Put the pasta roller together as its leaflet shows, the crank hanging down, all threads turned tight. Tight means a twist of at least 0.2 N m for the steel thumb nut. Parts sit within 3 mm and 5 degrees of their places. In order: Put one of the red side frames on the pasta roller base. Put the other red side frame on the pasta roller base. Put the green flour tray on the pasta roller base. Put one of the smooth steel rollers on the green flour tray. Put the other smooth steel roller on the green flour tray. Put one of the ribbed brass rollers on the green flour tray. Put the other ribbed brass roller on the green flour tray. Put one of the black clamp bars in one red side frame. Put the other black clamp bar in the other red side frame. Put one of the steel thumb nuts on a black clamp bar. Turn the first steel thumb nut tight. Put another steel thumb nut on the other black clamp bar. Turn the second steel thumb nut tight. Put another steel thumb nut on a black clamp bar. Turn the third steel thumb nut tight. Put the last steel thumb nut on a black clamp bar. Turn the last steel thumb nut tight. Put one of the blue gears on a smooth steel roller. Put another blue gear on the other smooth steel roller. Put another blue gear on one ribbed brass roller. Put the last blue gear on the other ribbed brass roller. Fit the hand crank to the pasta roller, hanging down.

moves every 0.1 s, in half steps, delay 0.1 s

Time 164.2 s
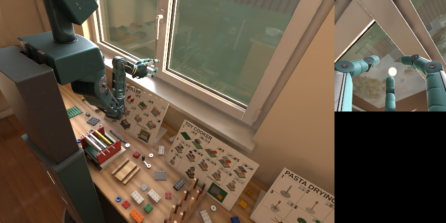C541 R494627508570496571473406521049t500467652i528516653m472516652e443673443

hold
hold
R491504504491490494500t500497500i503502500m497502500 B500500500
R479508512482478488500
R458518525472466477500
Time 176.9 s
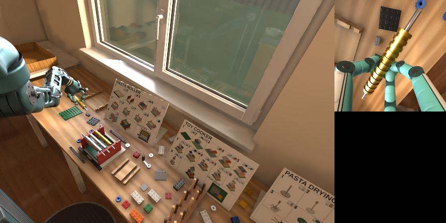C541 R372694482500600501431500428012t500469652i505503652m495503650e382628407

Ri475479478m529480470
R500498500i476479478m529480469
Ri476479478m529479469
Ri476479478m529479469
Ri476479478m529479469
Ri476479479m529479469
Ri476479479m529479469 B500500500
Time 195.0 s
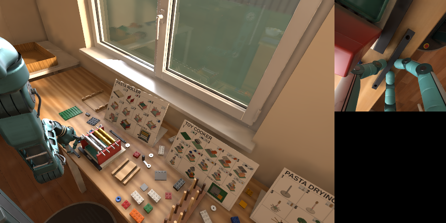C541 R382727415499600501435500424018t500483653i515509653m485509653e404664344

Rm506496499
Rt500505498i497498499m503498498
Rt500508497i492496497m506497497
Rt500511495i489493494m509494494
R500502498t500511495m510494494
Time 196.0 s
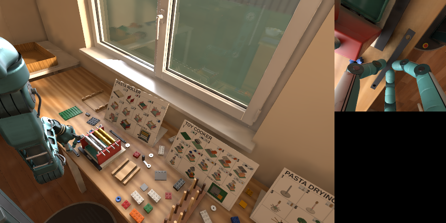C541 R382723414500600501434501425012t500482653i511506651m490506652e404664342

R493476456502502502500i495496497m506494496
R495478439t500511495i496495497m506494496
R496480434i496495497m506493496
R496484434498498500500i496495497m506493496
R497486440496496499500i496495498m506493496
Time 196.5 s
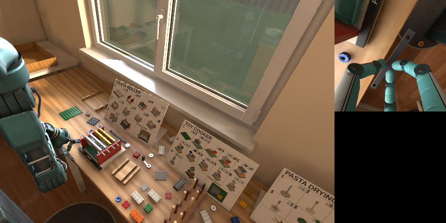C541 R380717401498600503433501426012t500482653i511506651m490506652e410663335

R498490454i496495498m505492496
R501494469497498497500i497495498m505492496
R501498484i496494497m505492496
R500500492i497494497m505492496
R499500496i497494497m505492496
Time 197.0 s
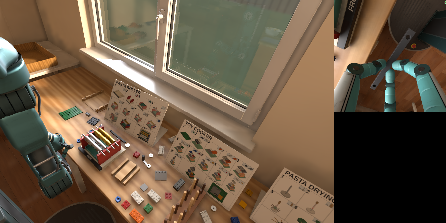C541 R380714390500600501435501424012t500482653i511507651m490506652e416662331

Ri497494498m504492497
Ri497494498m504492497
Rt500512495i498494498m504492497
Ri498494498m504491496
R500492500i498494498m504491496e498494502
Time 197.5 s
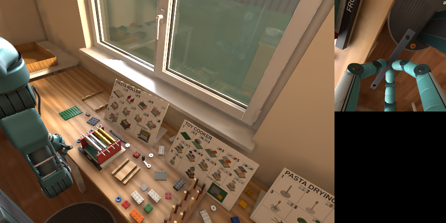C541 R380714390500600500435500424012t500482653i511507651m489506652e416662331

R500480500i498494497m504491496e498482502
R500468500i498494497m504492496e498468500
R500458500i498493497m504492496e498460500
R500448500t500512494i498493498m504492496e498458502
R500452500i498493498m504492496e498458502
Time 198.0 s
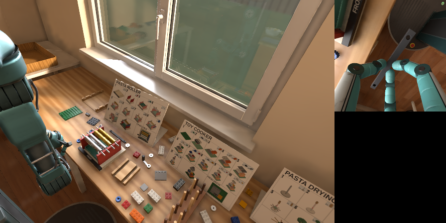C541 R380708390500600500435500424012t500483653i512507651m489506652e416656331

R502458500i499493498m504492496e498458500
R502460500i498493498m504492497e500458500
R500460500i498493498m504492497e500458500
R500458500i498493498m504492497e498458502
R500458500i498493498m504492496e498458502
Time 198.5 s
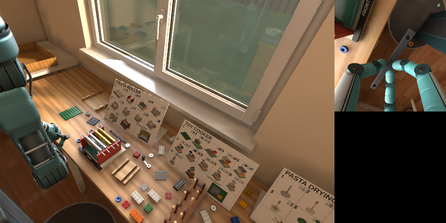C541 R380694390500600500435500424012t500483653i512507651m489506652e416643331

R500460500i498493498m504492496e500458500
R500460500i498493498m504492496e500458500
R500458500i498493498m504492497e500458500
R500456500i498493498m504492497e500458502
R500462500i498493498m504492497e500458500
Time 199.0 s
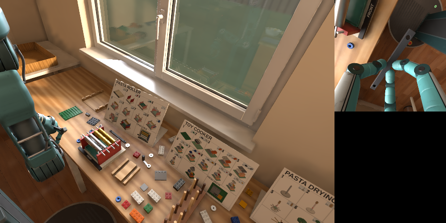C541 R380683390500600500435500424012t500483653i512507651m489506651e416631331

R500474500i498493498m504492497e500460500
R500488498i498493498m504492497e500476500
Ri498493498m504492497
R500498500i498493498m504492497
Ri498493498m504492497
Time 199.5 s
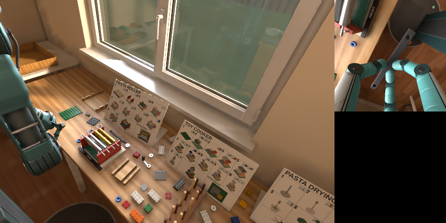C541 R380678390500600500435500424012t500483653i512507651m489506652e416626331

Ri498493497m504492496
R500500500500502500500i498493497m504492496
R503500503500506500500i499493498m504492496
R506502510500514500500i499493498m504492497
R513504523500530498500i499493498m504492497
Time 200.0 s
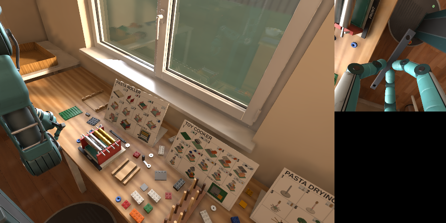C541 R380678390500600500433500426012t500483653i512507651m489506651e416626331

R524508540498546498500i499493498m504492497
R533512556498558498500i499493498m504492496
R541516566501566496500i499493498m504492496
R546518572501570494500i499493498m504492496
R549520576501572494500i499493498m504492497
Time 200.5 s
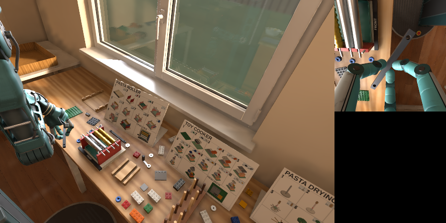C541 R390682406503600499403502474012t500483653i512507651m489506651e404627344

R548522578501574496500i498493498m504492497
R546522578501572496500i498493498m504492497
R545524575501570496500i499493498m504492497
R543526573501568496500i499493498m504492496
R537526557501558496500i498493498m504492496
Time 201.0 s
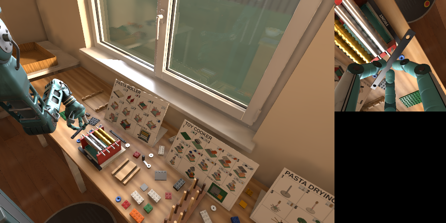C541 R401688424504600497406505534012t500483653i512507651m489506652e398624365

R529522537499548496500i498493498m504492496
R518518520498534498500i498493498m504492497
R510514512500522498500i498493498m504492497
R503510505i498493498m504492497
R500504500500504500500i498493498m504492497
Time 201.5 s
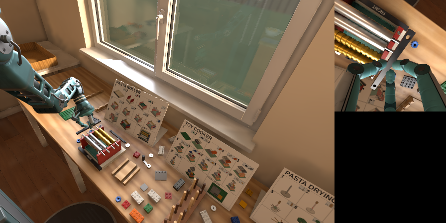C541 R407693433506600495424507564012t500483653i512507651m489506652e399615385

Ri498493498m504492497
Ri498493498m504492497
Ri498493498m504492497
R504502499500498500500i498493498m504492497
R507502497i498493498m504492497
R509504496500498500500i498493497m504492496
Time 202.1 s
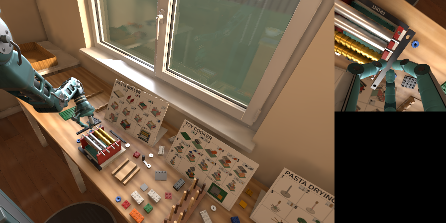C541 R408694432505600495424507564012t500483653i512507651m489506652e399615385

R510504494498496500500i498493498m504492496
R510504494i499493498m504492496
R509504496i499493498m504492497
R507504497500498500500i498493498m504492497
R502506498i498493498m504492497
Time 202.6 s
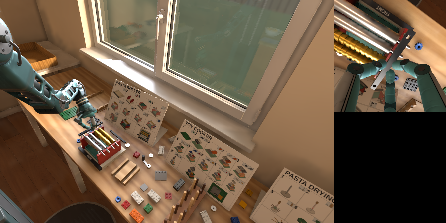C541 R410695431506600494422508563012t500483653i512507651m489506652e400616384

R502510500i498493498m504492497
R500510500i498493498m504492497
R500510500502500502500i498493498m504492497
R500510500503500505500i498493498m504492496
R500510500i498493497m504492496
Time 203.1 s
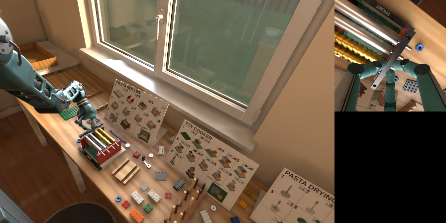C541 R410698431505600495422507562012t500483653i512507651m489506652e400615385

R500508502502500502500i498493497m504492496
R500508502i499493498m504492497
R500508500i499493498m504492497
R500508500i499493498m504492497
R500508500500500498500i499493498m504492496
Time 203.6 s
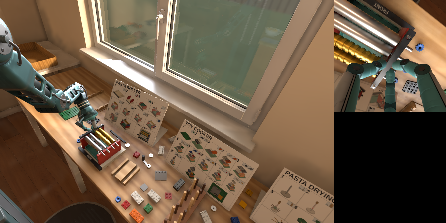C541 R410700431503600496422505562012t500483653i512507651m489506652e401615385

R500508500498500498500i499493498m504492496
R502508500i498493498m504492496
Ri498493498m505492497
Ri498493498m505492497
Ri499493498m505492497
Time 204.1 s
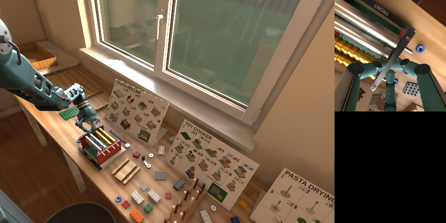C541 R410701431504600495422507563012t500483652i512507651m489506652e400614387

Ri498493498m505492496
R502500500500500500500i498493498m505492496
Ri498493498m505492496
Ri498493498m505492497
Ri498493498m504492497
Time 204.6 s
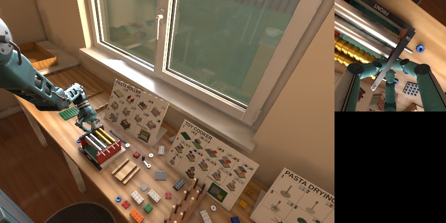C541 R410701431504600494422507563012t500483652i512507651m489506652e400614387

Ri498493498m504492497
R500500500i498493498m505492496
Ri498493498m505492496
Ri498493498m505492496
Ri498493498m504492497
Rt500507497i499496499m503495498
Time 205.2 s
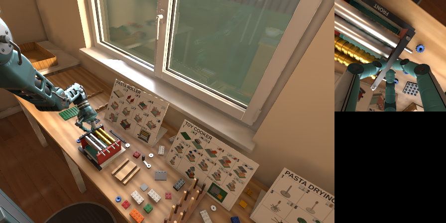C541 R410701431504600495422507563012t500483652i512507651m489506652e400614386

Rt500501500i500499500m501499500
Rt500499500i501500500m499500500
Rt500499500i502501500m499501500
Rt500498500i502501500m498501500
Ri503502500m497502500
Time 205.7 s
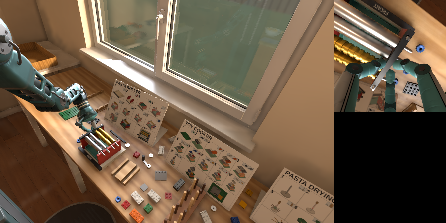C541 R410701431504600495422507563015t500481653i513507651m488507652e400614386

Rt500495499i506504500m492505500
Rt500494499i506504501
Rt500494499
Rt500499500
R500494500t500502500
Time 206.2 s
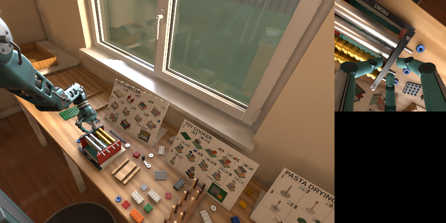C541 R410701431504600495422507563031t500474652i520511652m480511652e400614386

R502482500
R504472501500492500500
R510468502500476500500
R518466504500458502500
R528468504500442502500
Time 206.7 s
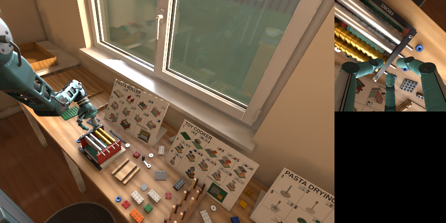C541 R411695431505600495415506553030t500477652i520511652m480512652e401617382

R538470504502430502500
R542472505501424504500
R544472506501420504500
R544474506502420502500
R544476506502420502500
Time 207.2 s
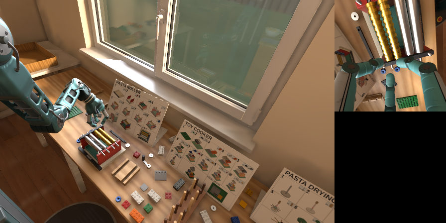C541 R423686433503600499402502480030t500477652i520511652m480512652e405624365

R541476507500422502500
R539478507500428502500
R532484505502438502500
R524490503502452502500
R514494501500468500500
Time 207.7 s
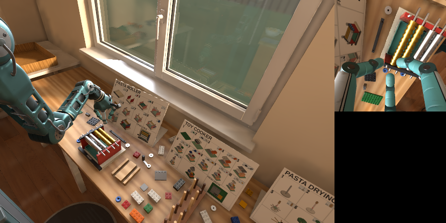C541 R432681435500600500429500430030t500477652i520511652m480512652e408626358

R506496499500482500500
R502500500500492500500
R500500500
hold
hold
B503500500
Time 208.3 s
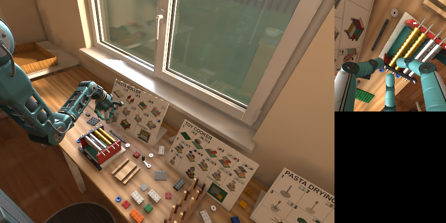C541 R433681435500600500438500422030t500477652i520511652m480512652e408626357

B513500500
B526500500
B533500500
B528500500
B514500500
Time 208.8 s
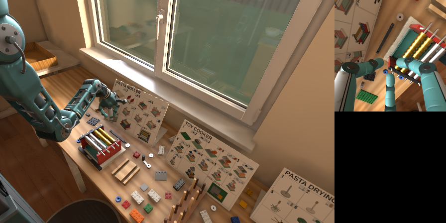C541 R440680444500600500438500422030t500477652i520511652m480512652e416626366

hold
hold
B500500500
R500510500e500510500
R508532510e500526500
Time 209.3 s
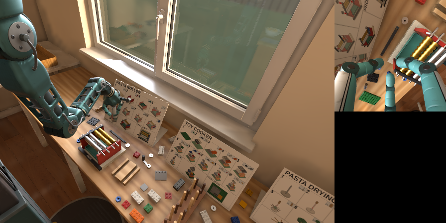C541 R441680444501600501438501422030t500477652i520511652m480512652e417627367

R508546510e500538500
R500548500e500542500
R495544495e500542500
R495536495e500542500
R500522500e500536500
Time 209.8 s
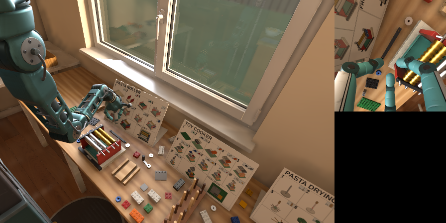C541 R441692445500600500438500422030t500477652i520511652m480512652e417637367

hold
hold
hold
hold
hold
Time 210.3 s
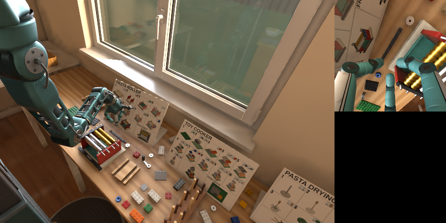C541 R442694446500600500438500422030t500477652i520511652m480512652e417640367

R500504500
R500508500
R500516500
R498526498
R497538497
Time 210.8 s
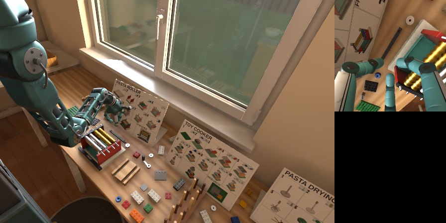C541 R442697445500600500438500422030t500477652i520511652m480512652e417640367

R497546497
R498548498
R498548498
R498540500
R498530500
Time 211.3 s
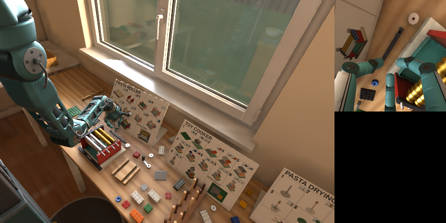C541 R441708445500600500438500422030t500477652i520511652m480512652e417640367

R498520500
R500514498
hold
hold
R500500500
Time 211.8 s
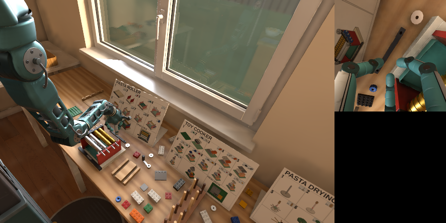C541 R441713445500600500438500422030t500477652i520511652m480512652e417640368

hold
R500504500
R500516500
R502530502
R502542502
R502544502
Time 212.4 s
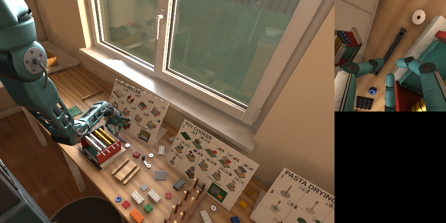C541 R441718445500600500438500422030t500477652i520511652m480512652e417639370

R502540500500502500500
R500534500
R500524502
R500516500
R500508500
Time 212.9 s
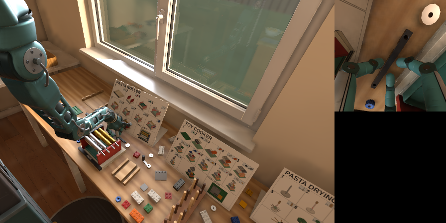C541 R441727445500600500437500422030t500477652i520511652m480512652e418638375

hold
hold
Rt500504501i496498501m503498501
hold
Rt500504500i496498500m504498500
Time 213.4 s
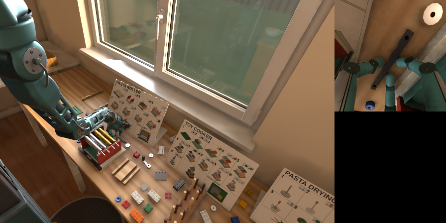C541 R441727445500600500437500422026t500479653i518511653m481511653e418638375

Rt500506500i495497500m505497500
Ri495497500m505497500
Rt500505500
Rt500499499i500500499m505497499
Ri500500499m506496499
hold
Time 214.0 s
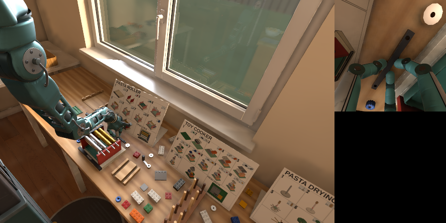C541 R441727445500600500437500422018t500482653i515509653m485508653e418638375

Rt500504499i497498499m502499499
Rt500508498i493495497m504498498
Rt500511496i489493495m508495495
R501496496i490493495m509495495
R500478498500500500500t500510496i491494495
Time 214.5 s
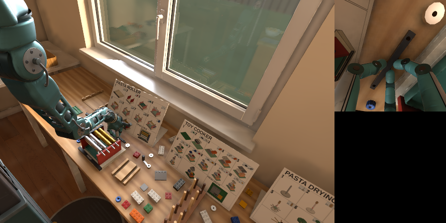C541 R441727446500600501437500422013t500483653i512507652m488507652e418638374

R502446517510506502500i493495496
R506414536523516505500i494495497m507495496
R505392540530530511500i495495497m507495496
R499380531530546523500i495495497m507495496
R489384512525558536500i495495497m506494496
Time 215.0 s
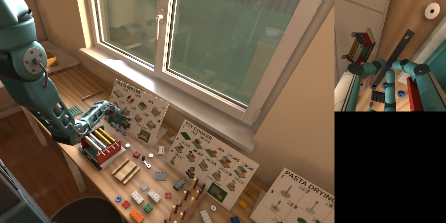C541 R442710452497599515428508431012t500482653i511506651m489506652e417639368

R480400496518566547500t500511495i495494497m506494496
R475418484510572556500i495494497m506494496
R472434477505574561500i495494497m506494496
R473446474501574560500i496494497m506494496
R477454472498574557500i496494497m505493496
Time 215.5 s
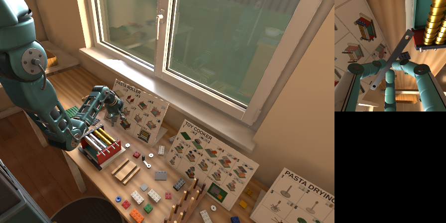C541 R436684451473588540404477486012t500483653i511507651m489506651e417640363

R485462474496576554500i496493497m505493496
R493468476496580554500i496493497m505493497
R503472478497580551500i496493497m505493497
R515478479498582547500i496493497m504493497
R527484481499584543500i497493497m505493496
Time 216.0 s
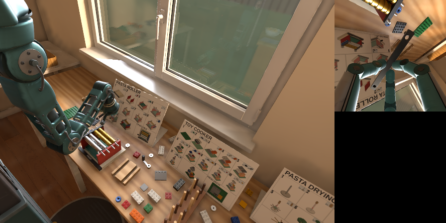C541 R433673445470573562440435547012t500483653i511507651m489506652e417641359

R537488482499584541500i497493497m504493496
R543494481502584539500i497493497m504493496
R549500480502586535500i497493497m504493497
R552504477502588535500t500512494i497493497m504493497
R554510471502588537500i497493497m503493497
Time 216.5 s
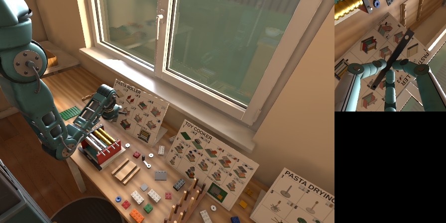C541 R444670440500566575516426565012t500483653i511507651m489506651e415641354

R551518464502586537500i497493497m504493497
R546524459500586539500i498493498m504492497
R535528452497584542500i498493498m503492497
R526534448494582544500i498493498m503492497
R515540442490580547500i497493497m503492497
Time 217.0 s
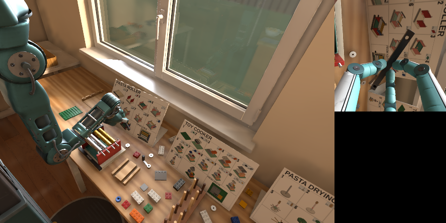C541 R457675430532573561580445524012t500483653i512507651m489506652e412641350

R501544439487578550500i497493497m503492497
R485546437482574551500i497493497m503492497
R469546436478570554500i498493498m503492497
R458540438476562554500i498493498m503492497
R454532447477550550500i498493498m503492497
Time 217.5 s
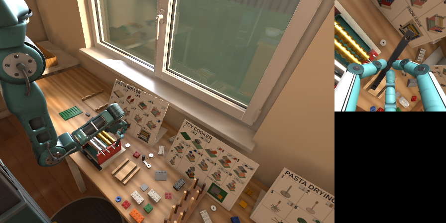C541 R456688412524594525592486464012t500483653i512507651m489506652e409641348

R458522460481538541500i497493497m503492497
R465514472483526531500i497493497m503492497
R476508480487514520500i497493497m503492497
Ri498493497m503492497
R498500500500502502500i498493497m503492497
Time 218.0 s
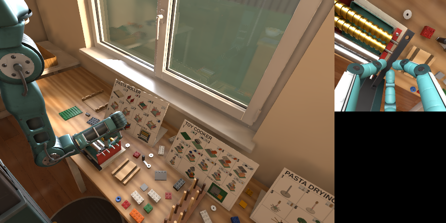C541 R445694401495600504577507436012t500483653i512507651m489506652e408641347

Ri498493498m503492497
Ri498493498m503492497
Ri498493498m503492497
R500500500i497493498m503492497
R498502502500498500500i497493498m503492497
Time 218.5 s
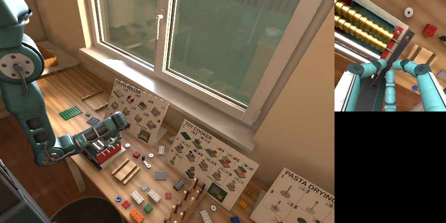C541 R445694401495600504576507436012t500483653i512507651m489506652e408641348

R493504505i497493498m503492497
R492504507500498500500i497493497m503492497
R490504506i497493497m503492497
R491506504500498500500i497493497m503492497
R493506505i498493497m503492497
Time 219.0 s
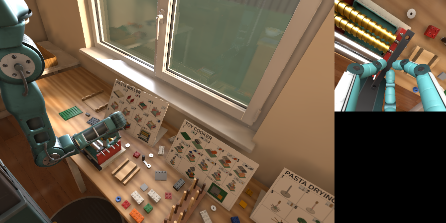C541 R443695402495600504577507437012t500483653i512507651m489506652e408641347

R495506505i498493497m503492497
R497508503i498493498m503492497
R498510500i498493498m503492497
R500510498i498493498m503492497
R500510498498500498500i497493498m503492497
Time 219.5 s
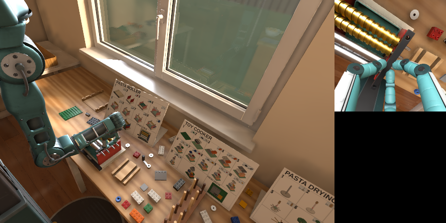C541 R442697403495600504578507437012t500483653i512507651m489506652e408641347

R502510500497500495500i497493498m503492497
R500510500497500495500i497493497m503492497
R500510500i497493497m503492497
R500510498498500500500i497493497m503492497
R500508500i498493497m503492497
